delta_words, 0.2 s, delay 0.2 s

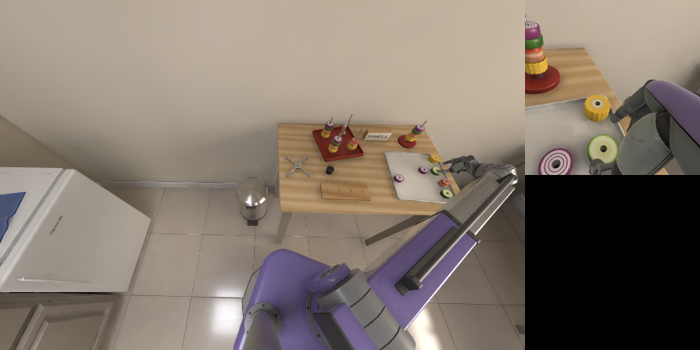R 865 757 507, -31 90 32, 72 0 69, 30, tips 15 14 122, 15 81 123, 7 36 86, -9 31 79, -18 32 70. Base. Camera 811, 0 85 52, 100 0 0

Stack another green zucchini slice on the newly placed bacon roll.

R left 1 down 1 away 1 tipaway 0 close 1t500500500i500500500m500500500r500500500l500500501 B500500500
